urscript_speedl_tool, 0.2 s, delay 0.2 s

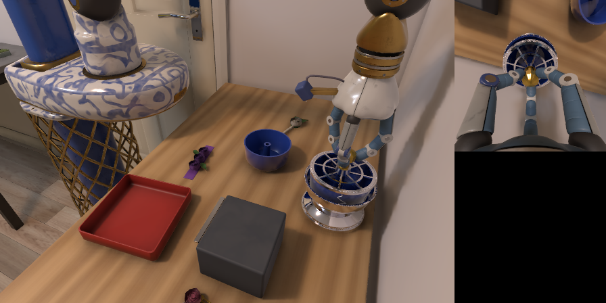R 198 313 381, 0 100 0, 61 0 80, 21, tips 0 -19 146, 18 8 146, -14 10 145. Base. Camera 1256, -2 62 78, 100 3 0

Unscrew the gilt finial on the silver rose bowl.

speedl(in_tool([0.003, -0.002, -0.006, 0.00, -0.04, -1.66]), a=5)
rq_move(243)
set_thumb([0.000, 0.000, 0.000])
set_index([-0.006, 0.002, 0.000])
set_middle([-0.005, -0.007, 0.000])
set_base([0.000, 0.000, 0.00])
